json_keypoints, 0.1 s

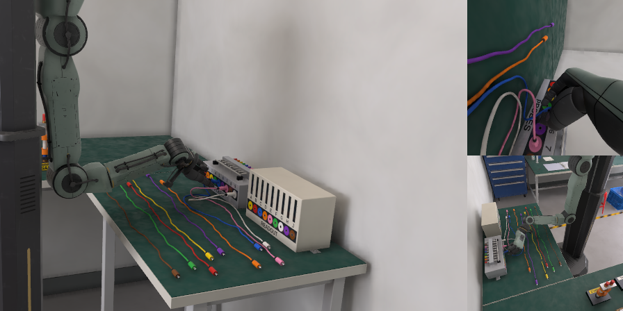R 615 -121 50, 69 -39 -60, 50 87 0, 6, tips 19 38 148, 21 74 150, 8 53 90, -13 48 80. Base. Camera -918 -1265 663, 80 54 -26, 58 -81 8
{"arm": {"points": [531.4, -74.0, 122.3, 608.3, -132.8, 50.1, 621.3, -110.0, 50.2], "thumb": [19.3, 38.0, 148.4], "index": [21.2, 74.0, 150.0], "middle": [8.2, 52.8, 89.9], "ring": [-13.3, 48.0, 80.1]}, "base": [0.0, 0.0, 0.000]}

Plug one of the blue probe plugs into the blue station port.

{"arm": {"points": [532.2, -73.4, 127.2, 609.0, -132.2, 55.0, 622.1, -109.2, 55.1], "thumb": [19.3, 37.8, 148.5], "index": [20.9, 73.8, 150.0], "middle": [8.2, 52.9, 89.9], "ring": [-13.3, 48.0, 80.3]}}
